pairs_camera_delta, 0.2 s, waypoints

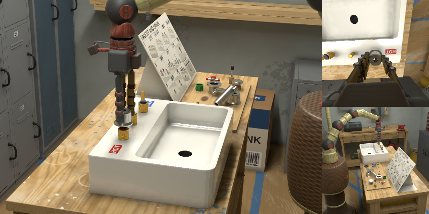R -101 11 1444, -1 93 38, -24 36 -90, 40. Base. Camera 1606, 2 -93 -37

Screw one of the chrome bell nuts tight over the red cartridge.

position x=-2 y=+9 z=+4 rotation rx=+0.0 ry=+0.3 rz=+0.1 grip=-5 | base forward=+0 left=+1 turn_left=+0.0
